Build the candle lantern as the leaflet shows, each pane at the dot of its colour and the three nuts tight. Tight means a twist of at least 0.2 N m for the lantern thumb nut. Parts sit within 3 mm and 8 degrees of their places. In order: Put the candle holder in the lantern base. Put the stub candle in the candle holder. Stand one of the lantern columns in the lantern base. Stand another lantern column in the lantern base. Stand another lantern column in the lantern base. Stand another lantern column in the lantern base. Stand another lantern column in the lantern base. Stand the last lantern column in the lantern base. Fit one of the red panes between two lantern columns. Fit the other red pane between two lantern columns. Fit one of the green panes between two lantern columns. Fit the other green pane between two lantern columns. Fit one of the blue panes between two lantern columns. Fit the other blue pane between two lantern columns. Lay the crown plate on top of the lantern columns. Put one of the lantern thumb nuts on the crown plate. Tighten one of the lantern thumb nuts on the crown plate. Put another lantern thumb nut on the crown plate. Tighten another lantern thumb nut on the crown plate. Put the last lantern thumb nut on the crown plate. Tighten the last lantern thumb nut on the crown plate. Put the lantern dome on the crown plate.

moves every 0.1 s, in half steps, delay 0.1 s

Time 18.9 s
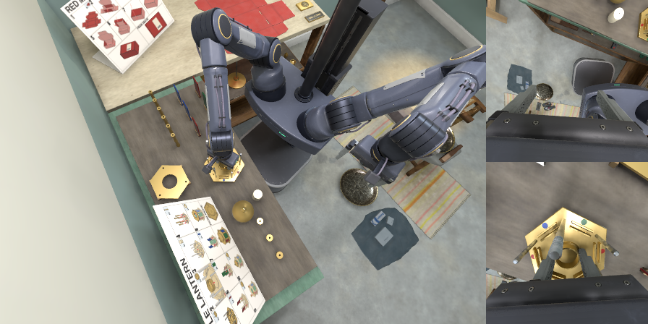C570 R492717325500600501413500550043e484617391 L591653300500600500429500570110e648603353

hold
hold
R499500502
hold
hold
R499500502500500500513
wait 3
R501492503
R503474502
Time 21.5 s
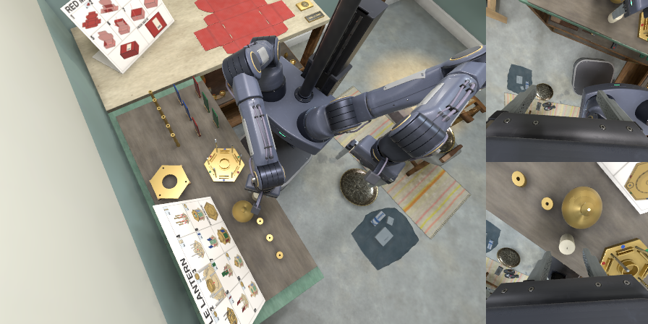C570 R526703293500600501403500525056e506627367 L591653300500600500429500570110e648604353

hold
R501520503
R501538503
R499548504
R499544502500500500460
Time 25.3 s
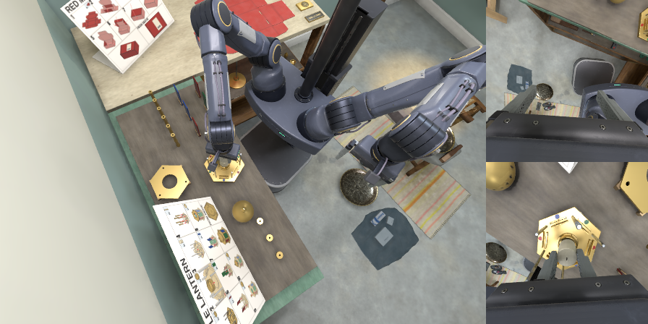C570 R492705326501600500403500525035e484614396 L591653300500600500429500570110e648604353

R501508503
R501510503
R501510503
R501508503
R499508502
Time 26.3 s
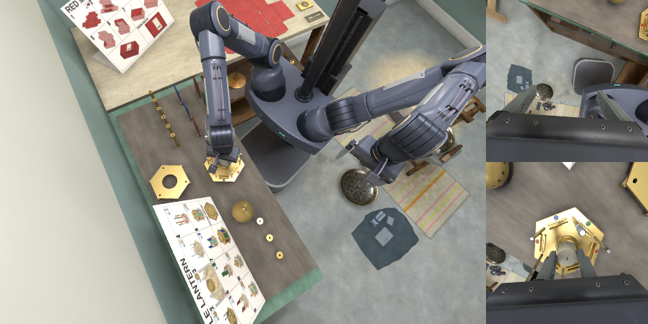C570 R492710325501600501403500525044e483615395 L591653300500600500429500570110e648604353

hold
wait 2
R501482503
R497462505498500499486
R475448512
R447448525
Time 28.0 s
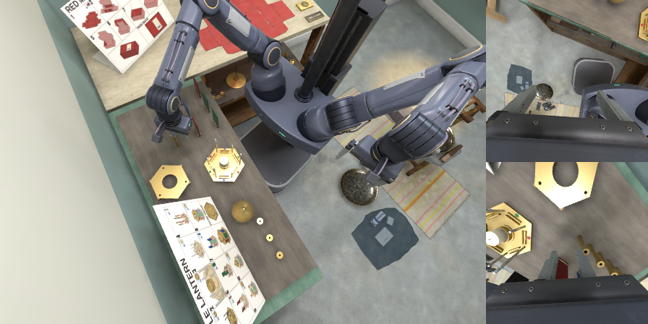C570 R448693345501600500403501525034e474613416 L591653300500600500429500570110e648604353

R476494511
hold
hold
hold
hold
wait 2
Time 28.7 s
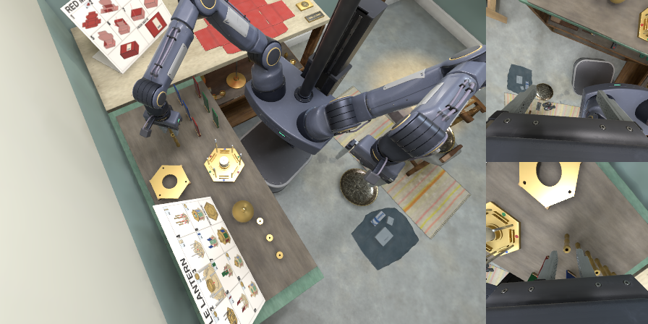C570 R442692347500600500403500525034e473614417 L591653300500600500429500570110e648604353

hold
R502510501
R502522501
R501536503
R501542503
R503540502
R502530501500500500467
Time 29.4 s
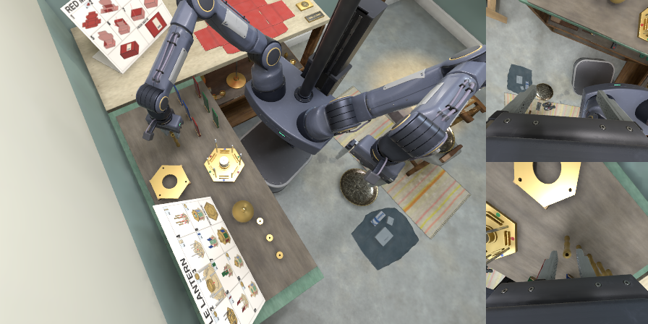C570 R442699347500600500403500525034e472616416 L591653300500600500429500570110e648604353

R502516501
R501506503
hold
hold
hold
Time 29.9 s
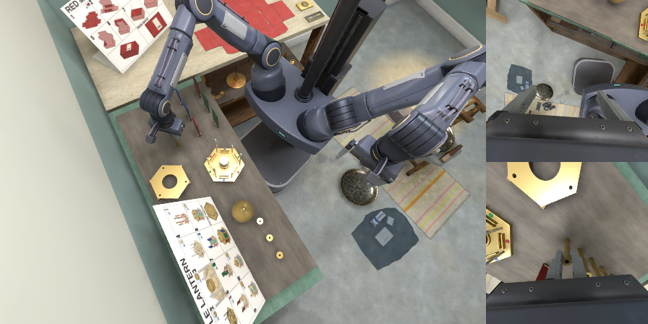C570 R442703347500600500403500525015e471617415 L591653300500600500429500570110e648604353

hold
R502482501
R502460501
R503428499
R511410495
R535418480
R563442463
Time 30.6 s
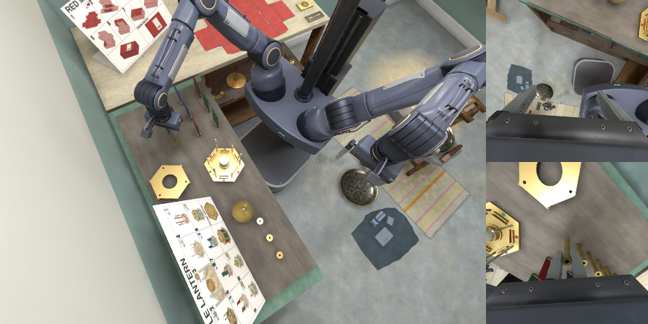C570 R443691347500600500403500525015e474613417 L591653300500600500429500570110e648604353

R584464450
R591478446
R594486445e516498465
R591488446
R591488446
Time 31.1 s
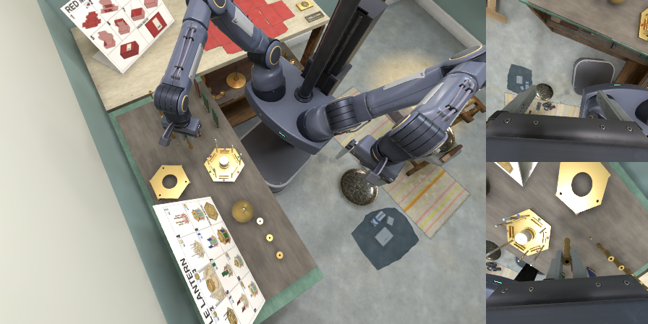C570 R463682335500600500403500525015e480610410 L591653300500600500429500570110e648604353

R593486444
R594488445
R591490446
R590490447
R585492451
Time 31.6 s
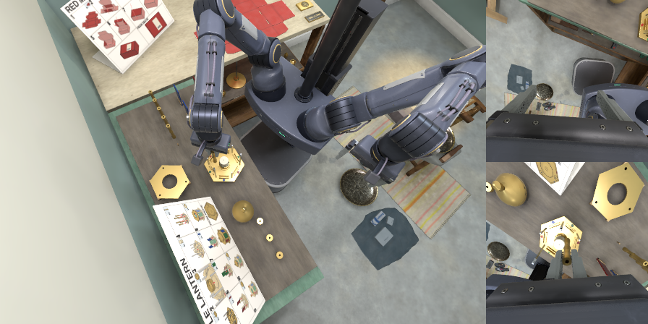C570 R486679320500600500403500525015e487610398 L591653300500600500429500570110e648604353

R563504463
R535516480
R513514494
R504504501498500499500
hold
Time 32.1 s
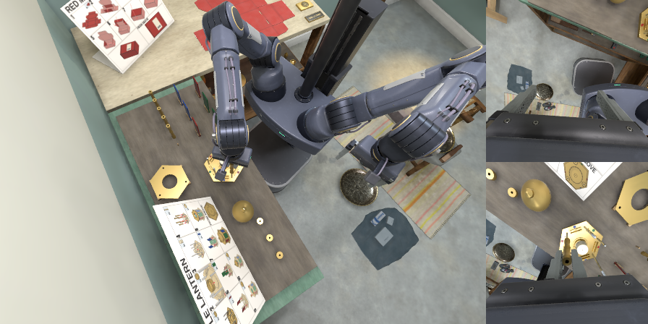C570 R500681312500600500403500525015e492612389 L591653300500600500429500570110e648604353

hold
hold
hold
R499498504
hold
R498498503
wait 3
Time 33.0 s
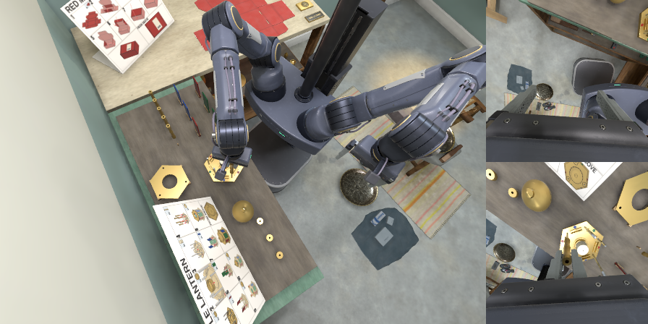C570 R500681312501600500403501525015e492612390 L591653300500600500429500570110e648604353

R501504503
R499510504
R499510504
R501508503
R501508503
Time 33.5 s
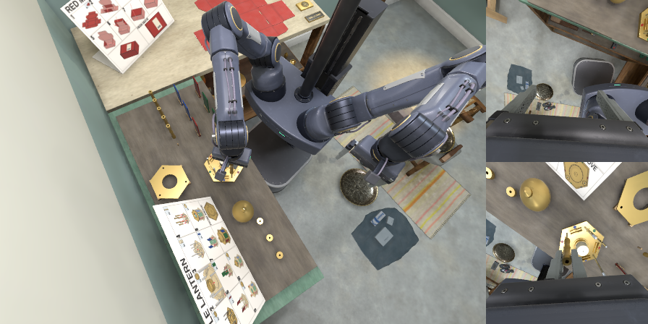C570 R500683312501600500403501525015e492612390 L591653300500600500429500570110e648604353

R501510503
hold
hold
hold
R501516503
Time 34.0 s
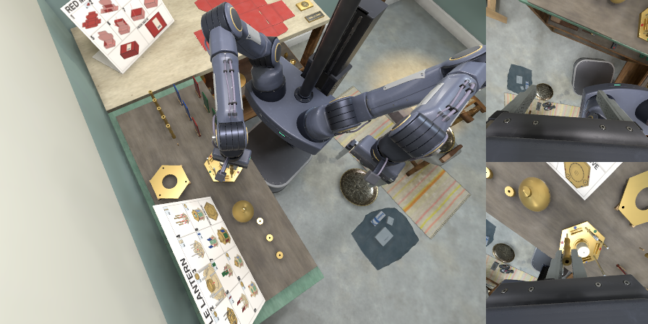C570 R500684312501600500403501525015e491613389 L591653300500600500429500570110e648604353

R501536503
R501558503e486518488
R499564502e484522487
R501556503e487518487
R501536503500500500513
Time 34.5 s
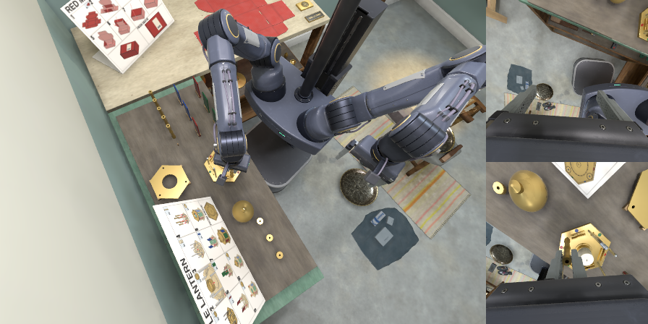C570 R500697312501600500403501525015e489616387 L591653300500600500429500570110e648604353

R501516503
hold
hold
hold
hold
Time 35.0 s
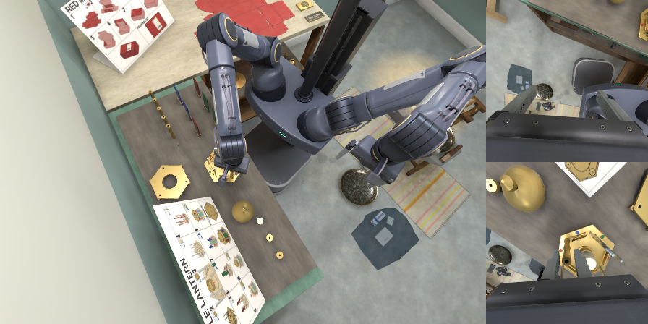C570 R500700312501600500403501525028e488617386 L591653300500600500429500570110e648604353

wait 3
R501480503
R497458505
R484434513
R468430527500500500506
R441450545
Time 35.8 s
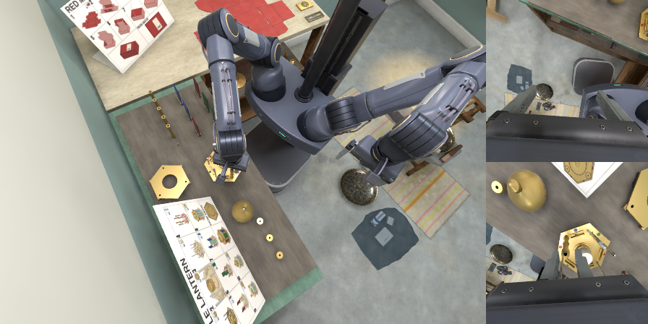C570 R499693313501600500403501525028e489615389 L591653300500600500429500570110e648604353

R420482559
R410502567
R409504569
R407504571
R407504568
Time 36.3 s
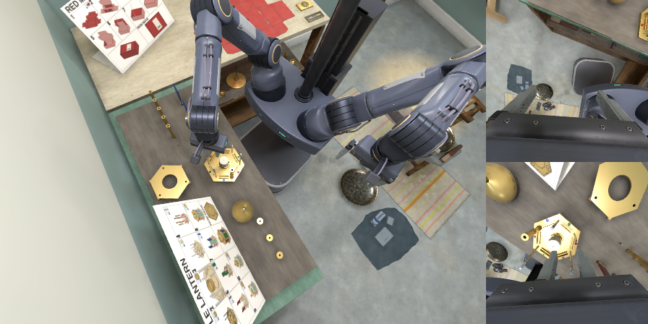C570 R479687327501600500403501525034e483610403 L591653300500600500429500570110e648603353

R407504568e475502553
R410504567e477504549
R410504567e482504546
R409504569e485504541
R411502566501500503500e484506535
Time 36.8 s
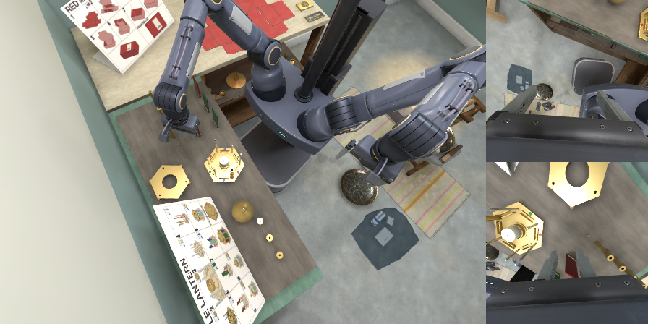C570 R455689344501600500403501525034e477610417 L591653300500600500429500570110e648604353

R415504563
R437512547
R464518529
R487514513
hold
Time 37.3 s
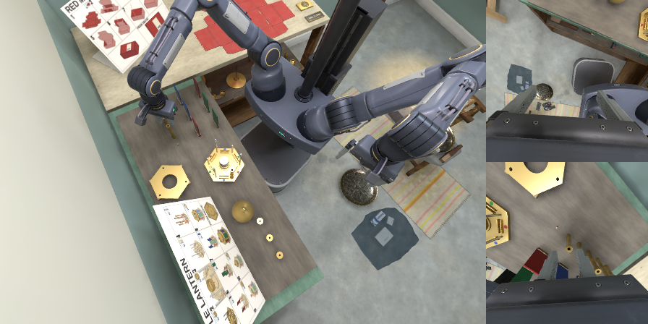C570 R437691357500600500403500525034e473612423 L591653300500600500429500570110e648604353

hold
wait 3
R503498499
hold
hold
hold
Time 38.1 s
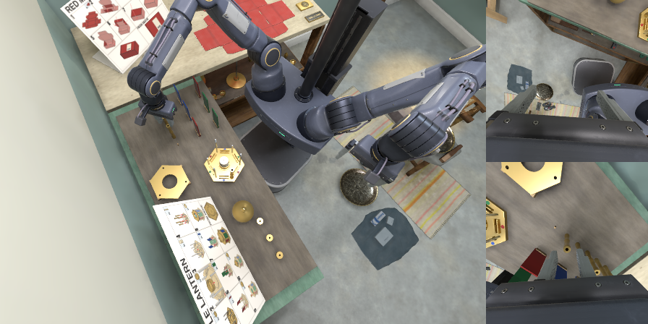C570 R437692357500600500403500525034e473612423 L591653300500600500429500570110e648604353

R502510501
R502524501
R502538501
R502542501
R501538503
R501530503500500500466
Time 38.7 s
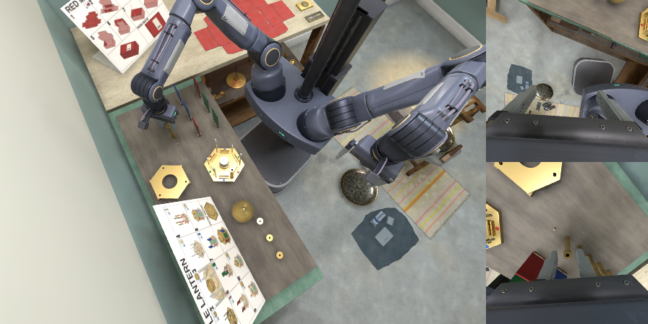C570 R437699357500600500403500525034e472614422 L591653300500600500429500570110e648604353

R502516501
R500506500
hold
hold
hold
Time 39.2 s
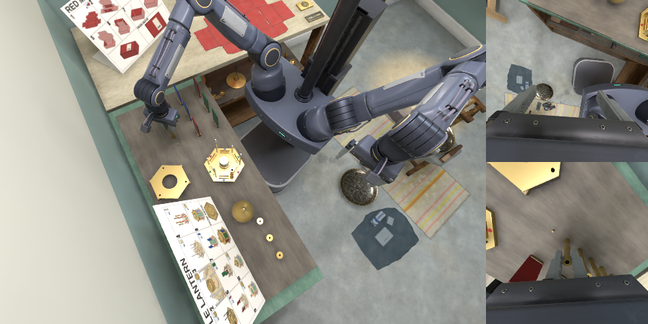C570 R436703357500600500403500525015e471616421 L591653300500600500429500570110e648604353

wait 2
R502480501
R502458501
R504426501
R511410498
R536410486
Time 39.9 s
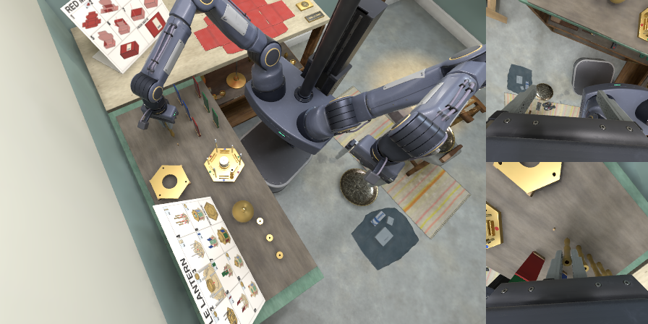C570 R437696357500600500403500525015e473613422 L591653300500600500429500570110e648604353

R564428473
R586444464
R593454461
R597460459e522486488
R594462459
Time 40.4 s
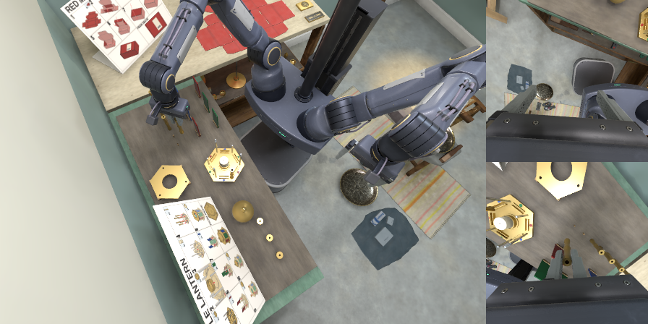C570 R453678350500600500403500525015e481606422 L591653300500600500429500570110e648604353

R597462459
R597464459
R597468459
R600472458
R598478457
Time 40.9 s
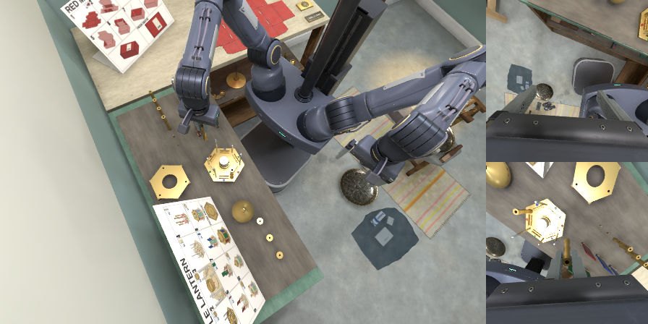C570 R478669339500600500403500525015e487603416 L591653300500600500429500570110e648604353

R601484457
R600488458498502499500
R593492461
R569504472
R539516485
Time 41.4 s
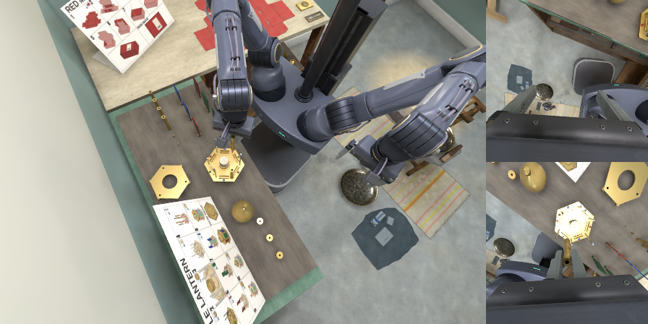C570 R503665328500600500404500526015e493603406 L591653300500600500429500570110e648604353

R515512496
hold
hold
hold
R499500504
hold
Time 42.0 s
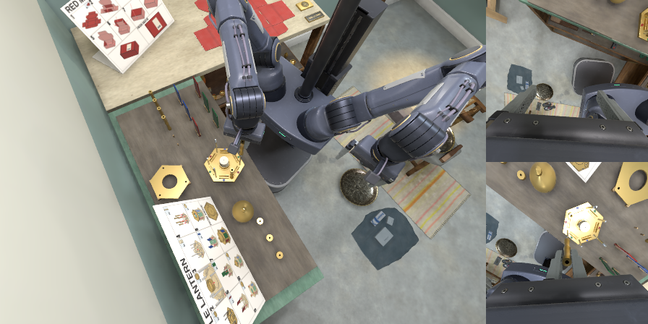C570 R508668325500600500403500526015e495603403 L591653300500600500429500570110e648604353

R499504504
R501508506
R501510503
R501506503
R501508503
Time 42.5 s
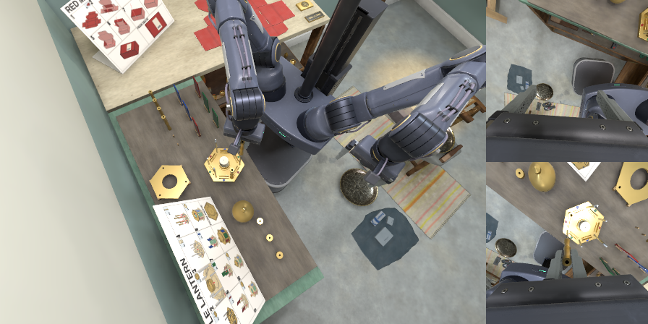C570 R508669326500600500403500526015e494604403 L591653300500600500429500570110e648604353

R501508503
R501506503
hold
hold
hold
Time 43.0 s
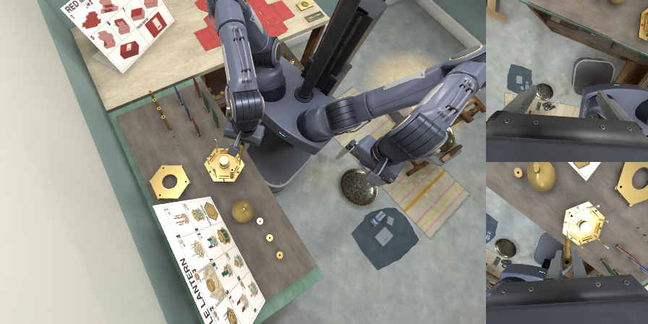C570 R508671326500600500403500526015e494604402 L591653300500600500429500570110e648604353

hold
hold
R499498504
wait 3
R501512503e491506496
R501530503
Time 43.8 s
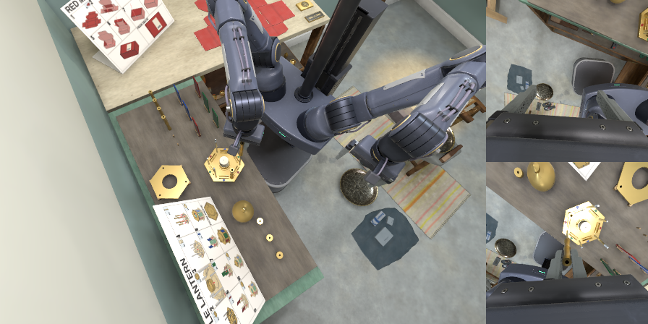C570 R508671326500600500403500526015e494604403 L591653300500600500429500570110e648604353

R501552503
R501566503
R499576504
R499576504
R501570503
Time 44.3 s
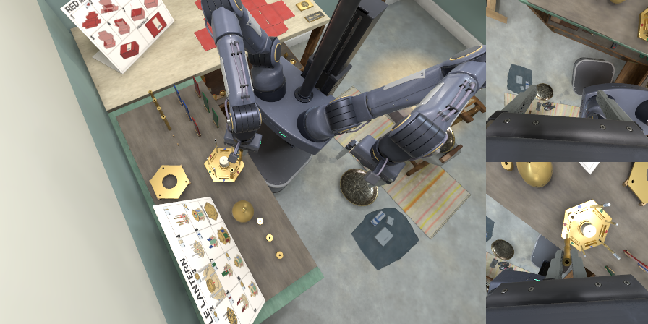C570 R508687326500600500403500526015e491606400 L591653300500600500429500570110e648603353

R501560503
R501544503
R501530503500500500513
R501514503
hold
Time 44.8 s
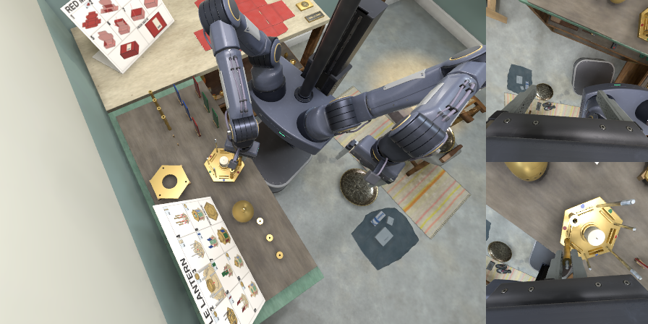C570 R508700326500600500403500526015e490610396 L591653300500600500429500570110e648604353

R501500503
hold
hold
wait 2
R501480503
R498458503
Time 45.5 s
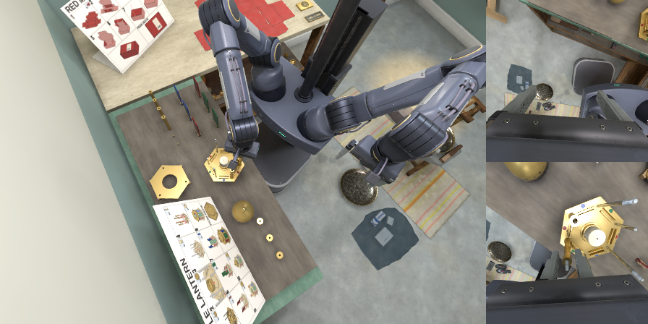C570 R508701326500600500403500526028e490610395 L591653300500600500429500570110e648604353

R486436510
R468426519500498500506
R440446537
R416476547
R404496554e471498555
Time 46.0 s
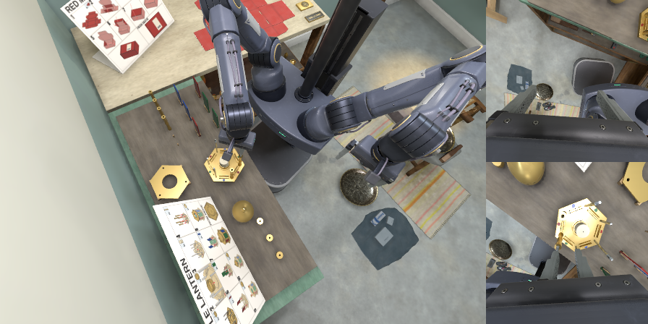C570 R502687329500600500403500525030e490606404 L591653300500600500429500570110e648604353

R404498554e472502553
R403500556
R406502555
R403506556
R405508552
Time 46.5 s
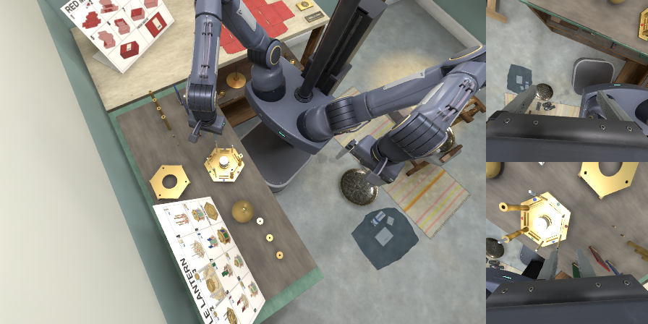C570 R477687343500600500403500525034e483605418 L591653300500600500429500570110e648604353

R402510553
R404510554
R404512554
R408512552
R405512552
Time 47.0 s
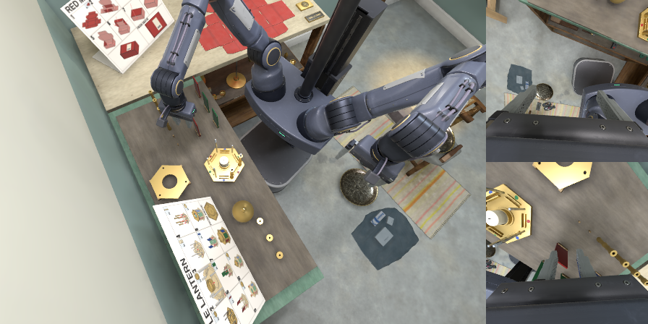C570 R452689356501600500403501525034e479607425 L591653300500600500429500570110e648604353

R412510549
R429508542
R455506528
R477502513
hold
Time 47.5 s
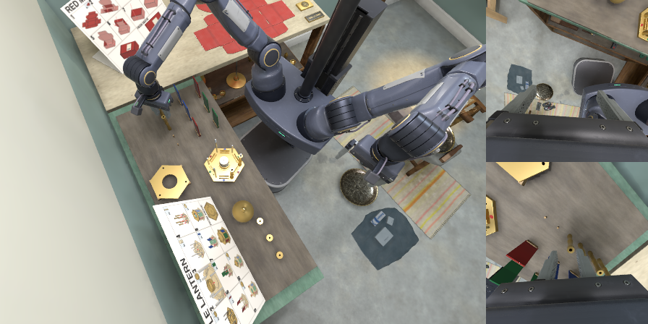C570 R432692366501600500403501525034e474611428 L591653300500600500429500570110e648604353

hold
R502498501
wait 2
R502508501
R502522501
R503536502
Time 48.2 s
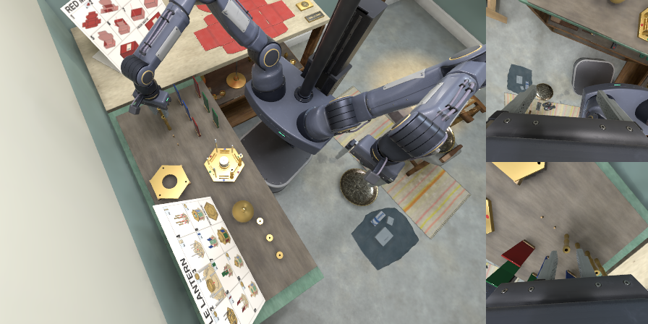C570 R431693367500600500403500525034e474612428 L591653300500600500429500570110e648604353

R502542501
R502540501e484516499
R501530503500500500466
R501518503
hold
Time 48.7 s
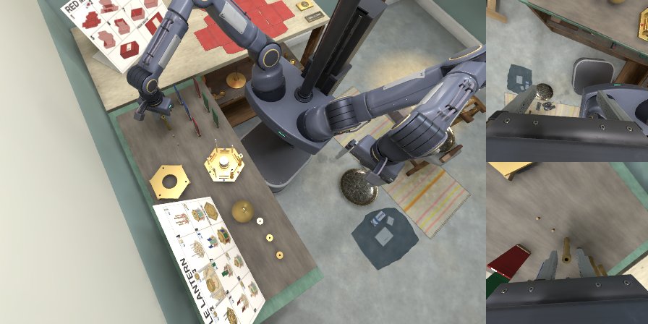C570 R431702367500600500403500525034e471615428 L591653300500600500429500570110e648604353

R502500501
hold
hold
hold
hold
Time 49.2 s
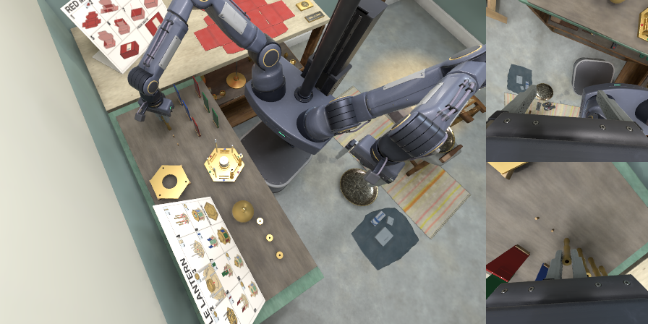C570 R431703367500600500403500525015e470615427 L591653300500600500429500570110e648604353

hold
R502480501
R502458501
R503428499
R509412494
R527416474
R549432451
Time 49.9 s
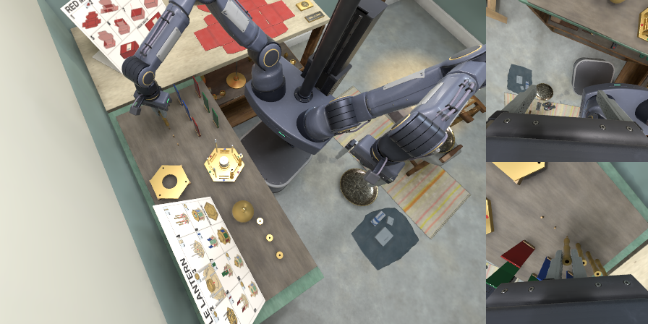C570 R431691366500600500403500525015e474611429 L591653300500600500429500570110e648604353

R565452435
R572464428
R573470426
R573472426
R573472426
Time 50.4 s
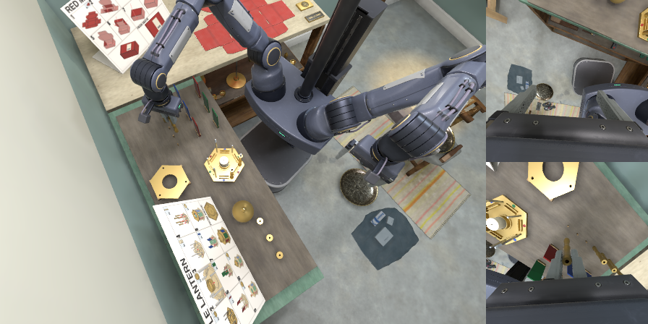C570 R447679351500600500403500525015e479608421 L591653300500600500429500570110e648604353

R575472427
R573470426e509508446
R573472426
R572472428
R575472427499500502500
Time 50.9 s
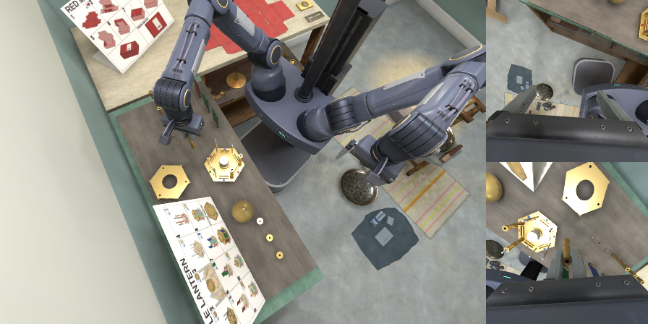C570 R465671331500600500403500526015e482610408 L591653300500600500429500570110e648604353

R571472429
R566476433
R549492451
R528508473
R511510491
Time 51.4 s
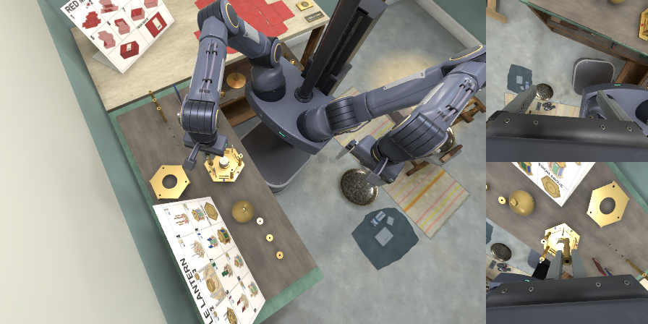C570 R483666314499600500403499525015e489613392 L591653300500600500429500570110e648604353

hold
hold
hold
R499504504
R499508504
R501508503
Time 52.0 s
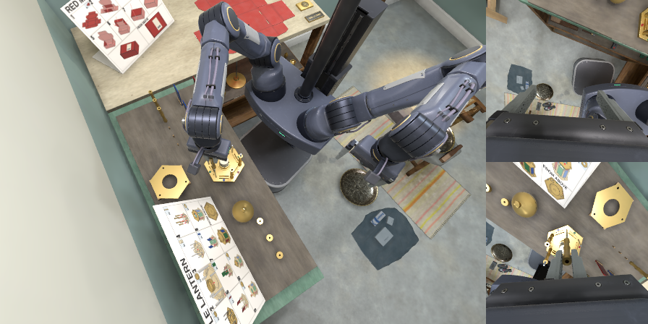C570 R484668312499600500403499526015e490613390 L591653300500600500429500570110e648604353

R501508503
R501508503
R501508503
R501504503
R501502503
